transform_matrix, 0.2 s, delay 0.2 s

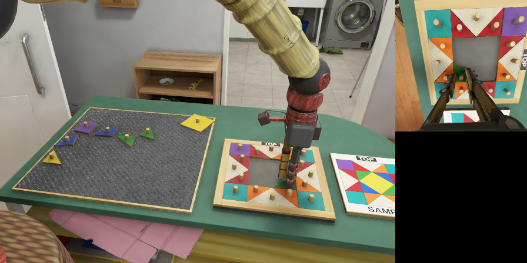R 529 -494 891, -1 0 -100, 100 6 -1, 26. Camera -115 -404 1430, 82 19 -55, 22 -98 -1
matrix: -0.062 0.998 -0.006 0.529 0.998 0.062 0.001 -0.494 0.001 -0.006 -1.000 0.891; gripper: 0.026

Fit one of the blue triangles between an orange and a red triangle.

matrix: -0.062 0.998 -0.005 0.529 0.998 0.062 0.000 -0.484 0.000 -0.005 -1.000 0.917
